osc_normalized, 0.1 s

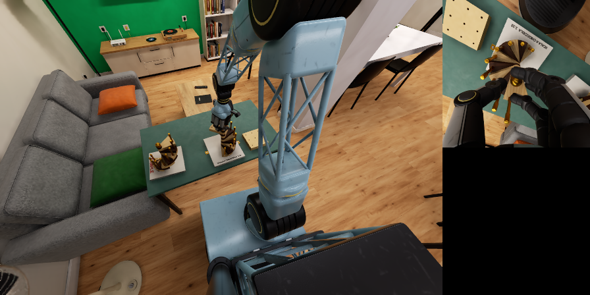R 580 24 992, 0 0 -100, -56 83 0, 36, tips 0 -31 175, 30 -2 169, 0 29 178, -30 -2 169. Base. Camera 9 185 1639, 54 -14 -83, -25 -97 0

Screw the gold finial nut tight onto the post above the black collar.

[-0.005, 0.004, -0.018, -0.001, 0.000, 0.279, 0.52, 0.000, 0.000, 0.000, 0.000, 0.000, 0.000, 0.000, 0.000, 0.000, 0.000, 0.000, 0.000, 0.000, 0.000, 0.000]
